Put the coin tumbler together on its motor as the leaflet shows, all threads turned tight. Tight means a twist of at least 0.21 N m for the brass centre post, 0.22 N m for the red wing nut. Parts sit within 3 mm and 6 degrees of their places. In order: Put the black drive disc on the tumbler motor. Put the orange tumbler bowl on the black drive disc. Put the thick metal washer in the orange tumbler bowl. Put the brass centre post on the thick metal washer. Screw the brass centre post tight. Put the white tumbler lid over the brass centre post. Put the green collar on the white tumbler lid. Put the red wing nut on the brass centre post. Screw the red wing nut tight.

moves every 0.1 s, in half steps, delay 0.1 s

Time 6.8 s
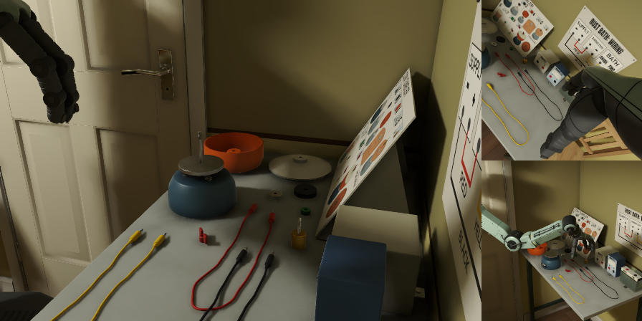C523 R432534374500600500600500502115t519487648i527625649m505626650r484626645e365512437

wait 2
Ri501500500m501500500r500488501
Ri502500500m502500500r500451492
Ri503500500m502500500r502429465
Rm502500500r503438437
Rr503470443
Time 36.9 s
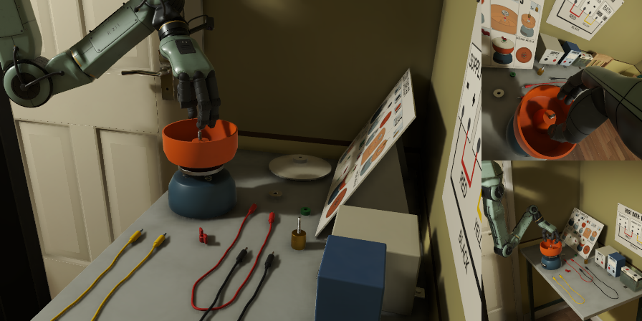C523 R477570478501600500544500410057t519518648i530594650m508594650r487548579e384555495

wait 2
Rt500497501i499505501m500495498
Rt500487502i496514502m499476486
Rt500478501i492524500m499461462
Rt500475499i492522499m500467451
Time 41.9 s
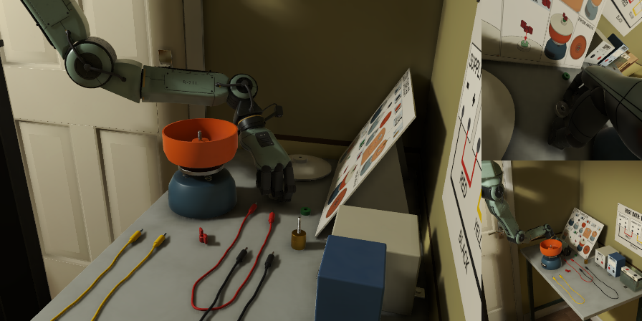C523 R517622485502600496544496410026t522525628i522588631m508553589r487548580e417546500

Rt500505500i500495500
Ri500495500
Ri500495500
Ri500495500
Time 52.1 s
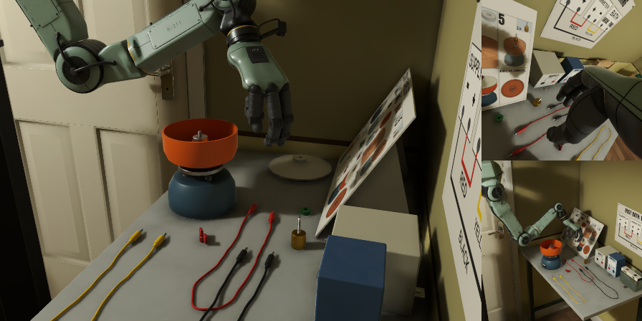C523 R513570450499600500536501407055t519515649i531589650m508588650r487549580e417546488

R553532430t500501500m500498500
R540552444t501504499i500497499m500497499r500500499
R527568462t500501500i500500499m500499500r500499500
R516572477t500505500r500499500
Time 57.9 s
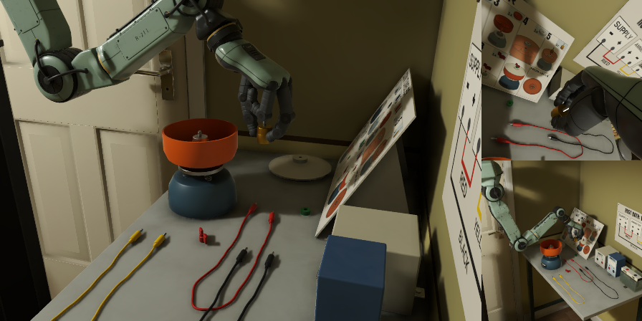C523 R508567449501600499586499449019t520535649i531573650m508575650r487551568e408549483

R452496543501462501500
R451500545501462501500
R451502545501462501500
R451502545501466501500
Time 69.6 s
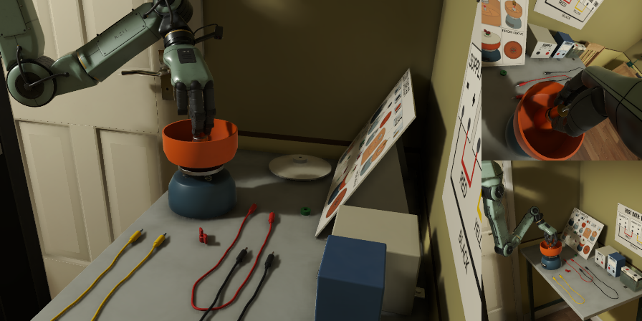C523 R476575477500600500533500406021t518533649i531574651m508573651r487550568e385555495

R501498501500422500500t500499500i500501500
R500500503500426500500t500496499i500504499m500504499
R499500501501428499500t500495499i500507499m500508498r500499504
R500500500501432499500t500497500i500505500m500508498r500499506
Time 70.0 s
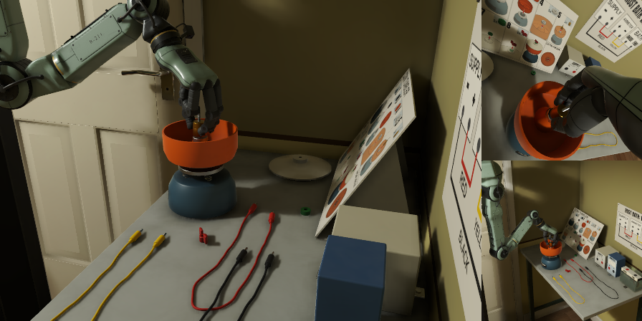C523 R477575478499600500578501438025t519532649i531576650m508576651r487550568e374555494

R500500500500434497500t501500500m500504499r500499507
R500500500501434499500t501503500m500500501r500499507
R499500499501434499500m500498501r500499505
R501500499501434499500t500502500r500499504
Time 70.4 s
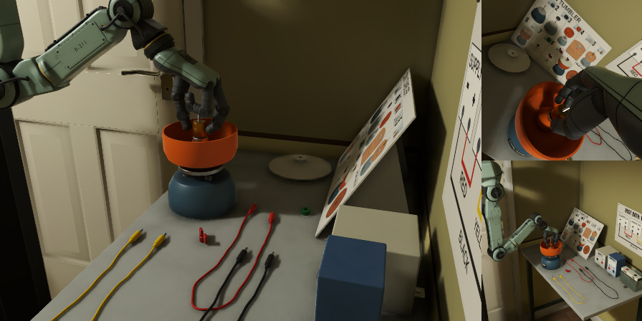C523 R477575478499600500599501485033t519530648i531581650m508582649r487549576e371555494

R501500499500432500500
R500500500501426501500r500500501
R500500500501422501500i500497500m500498500
R501500499501418501500t500503500i500493499m500495499
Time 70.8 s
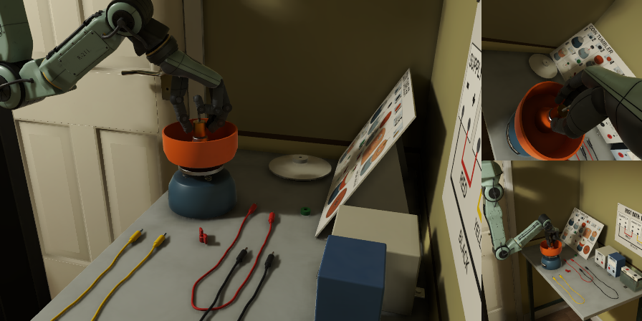C523 R477575478500600500592500538030t520532648i531581650m508581650r487548580e379555492

R501500499501412501500t500504500m500494499
R501500499501436501500t500501500i500494500m500495500
R501500499500474503500t500499500i500495500m500496500
Ri499500500m500496500
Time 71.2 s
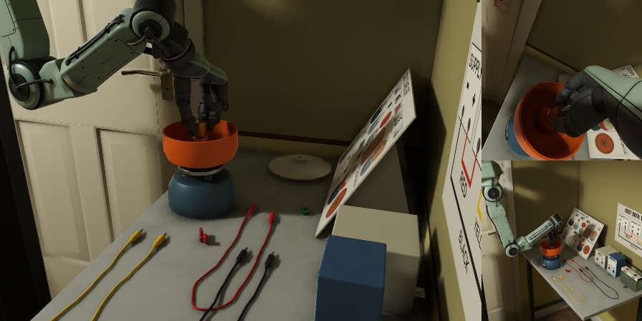C523 R477575478501600500556499583023t520533649i531575650m508575649r487548580e393553484

Rm500495500
Rt500501500i499498500m499500500
R499500499500530500500t500506499i500495499m500499499r500500499
R499500499500568500500t500510498i500494499m500497498r500500496
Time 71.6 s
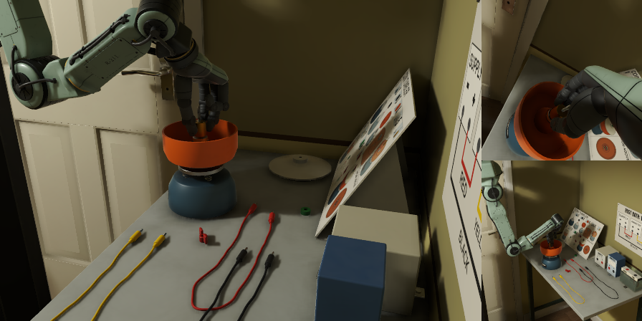C523 R477575478500600500554500584023t520531649i530574650m508573650r487548580e395553484

R497498500500586500500t501511498i499494498m500496498
R497498500499584499500i499494498r500500496
R499498501499580499500m500495498r500500497
R499498501499574499500r500500497
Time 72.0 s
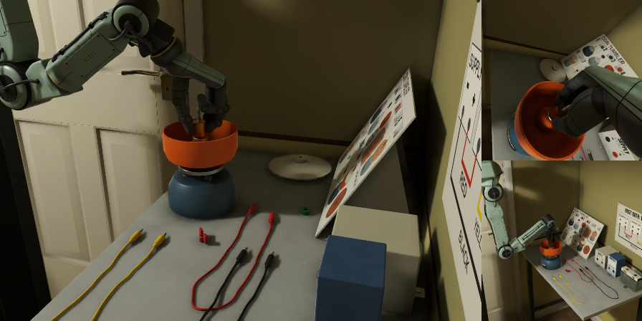C523 R477575478499600500591501541020t518534648i531573650m508573650r487548576e381555491

R499498501499568499500t503509498r500500497
R499498501499566499500r500501497
R499498501499566499500
R499498501499566499500t504509498r500501497
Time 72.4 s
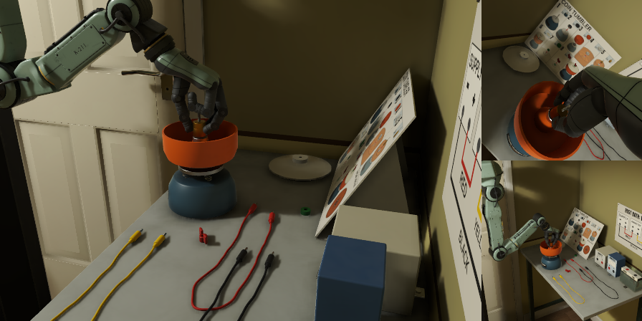C523 R477575477499600500599501488020t518534649i531573650m508573650r487548572e372555494

R500498503499568499500
R500498503500568500500
R500496503500570500500r500501498
R500498503499574501500
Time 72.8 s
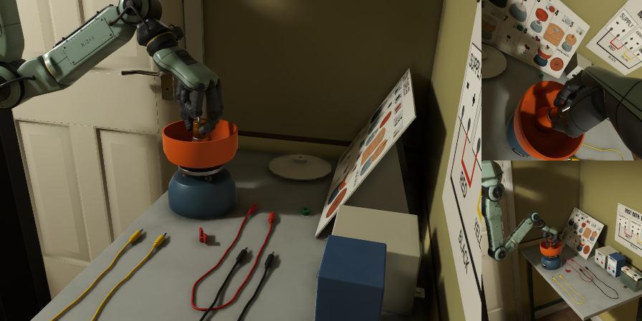C523 R477575477500600501581501441020t519534649i531573650m508573650r487549569e373555494

R502498504499580501500
R502496504500578500500t502506499i499495499m500496499r500501500
R502496504500548500500t501502500i500498500m500499500r500500501
R503496503499508501500t500499500i500501500m500500499
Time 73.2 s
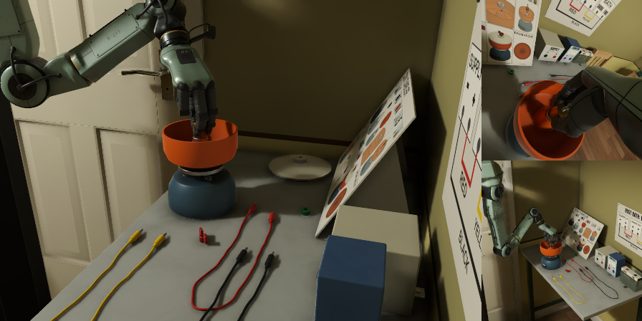C523 R476575477500600500535500406020t520534649i531573650m508573650r487551568e385555495

R501498501499462501500m500500499r500499500
R500498503501430501500t500499500m500501500
R499498501500422500500t500499500i500501500m500501500
R500500500501424499500t500497500i500503500m500503500
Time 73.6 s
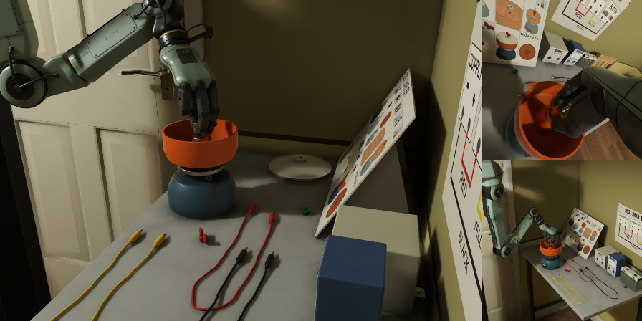C523 R477575478499600500554501416023t519533649i532575650m508575650r487550568e380555494

R501500501501428499500t500496500i500504500m500504500
R501500501500432497500t500498500m500503500
R499500501499434499500t500501500i500504500m500503500r500499504
R499500499500434500500r500499506
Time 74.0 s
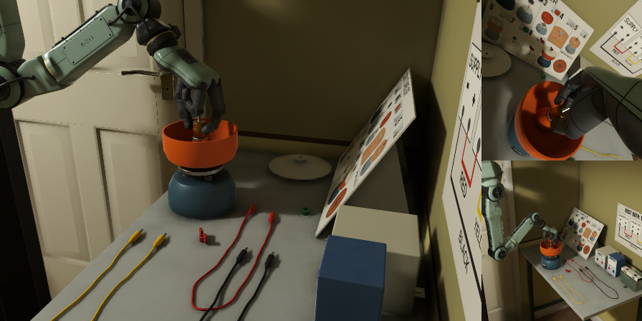C523 R477575478499600500590501457030t519530649i532579650m508579650r487550568e371555494

R499500499503434500500i499501500r500499509
R501500499501434499500r500499507
R501500499500432500500r500500505
R500502500501428501500r500500503
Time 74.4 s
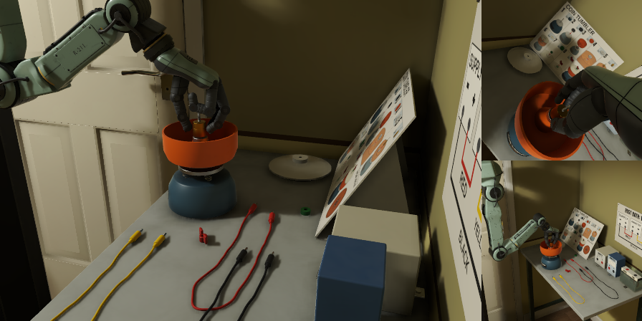C523 R477574478500600500600500507030t519531649i531581650m508581650r487548577e374555494

R500500500501424501500
R500500500501418501500t500504500i500495500m500496500
R500500500501412501500t500505500i500493500m500495500
R501500499501426501500t500505500m500495500
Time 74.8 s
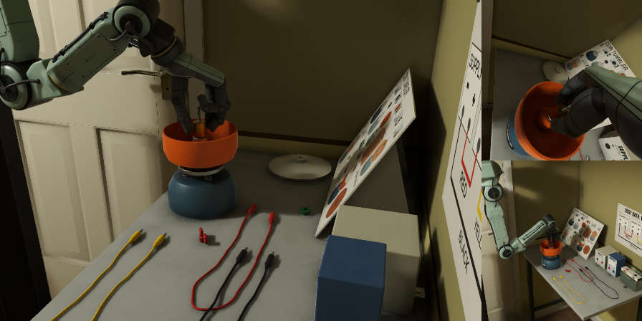C523 R477574478500600499579500561029t520532649i531580650m508580650r487548579e385555488

R501498499501462501500t500500499i500493500m500495500
Ri500498500m500495500
Rt500499500i500498499m500495500
Rt500503500i499495499m500499500
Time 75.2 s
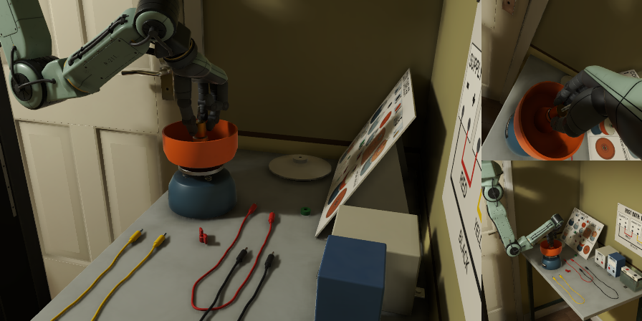C523 R477574478501600500554499584022t520533649i531574651m508574650r487548580e394553484

R500502500500518503500t500508499i499494498m500499498r500500498
R500502500500556503500t501512497i499492498m499497497r500500496
R497502500500582500500m499496498
R497500500499586499500t502512497r500500496
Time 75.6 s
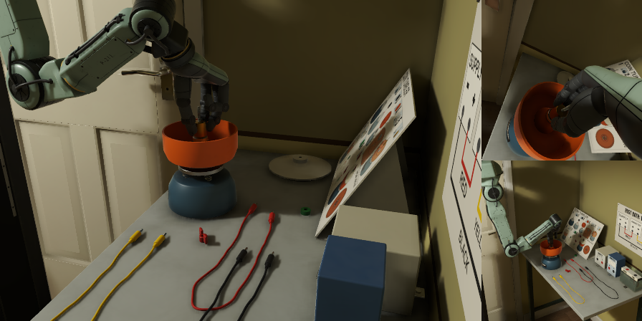C523 R477574478499600500570501572020t519533649i531572650m508573649r487548578e390554486

R499500501499582499500t503511498r500500497
R500500500499576499500m500495498r500500497
R500500500499570499500r500501497
R499500501499568499500
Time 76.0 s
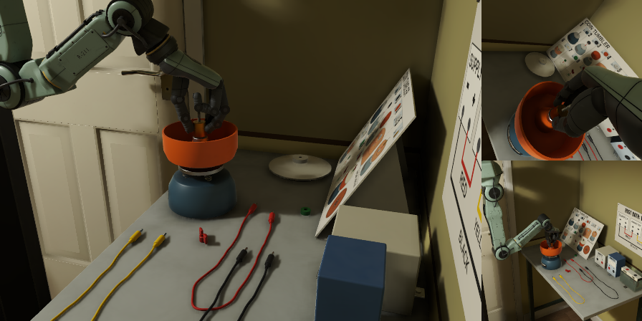C523 R477575478499600500598501518019t518534649i531572651m508573650r487548573e376555493

R499500501499566499500r500501497
R499500501499566499500
R499500501499566499500t504510497r500501497
R499500501500568500500
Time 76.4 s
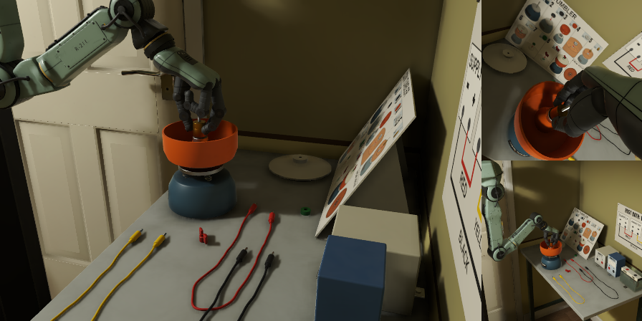C523 R477575477500600500594501467019t518534649i531572651m508574650r487550570e371555494

R499500501500570500500
R500498503499572501500t503510498i498492497r499501499
R500500503499578501500
R500500503499582501500t502509498r500501499
